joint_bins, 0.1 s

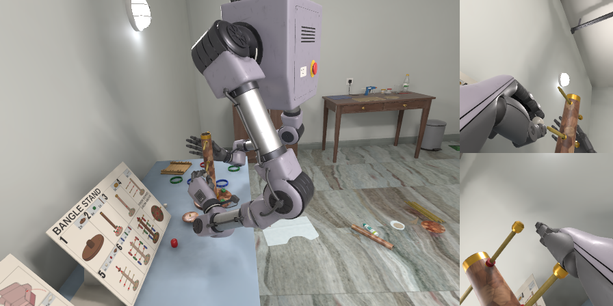R joints -2 14 74 139 -75 -42, 400 -112 985, -10 97 23, 90 -1 44, 28, tips 55 104 74, 30 140 101, 5 154 102, -20 144 98, -44 123 85. L joints -33 3 94 151 -62 -98, 271 50 962, 51 -86 0, -60 -36 -71, 9, tips 15 -34 124, 21 -56 125, 5 -59 125, -12 -43 56, -28 -40 51. Torso joints 564. Base. Camera -292 719 1380, 51 -78 -36, -85 -53 -7

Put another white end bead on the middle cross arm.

126 126 130 126 129 128 76 128 128 128 128 130 126 128 128 128 128 128 128 128 128 128 128 127 128 126 128 128 0 128 128 128 128 128 128 128 128 128 128 128 128 128 128 128 128 128 128 128
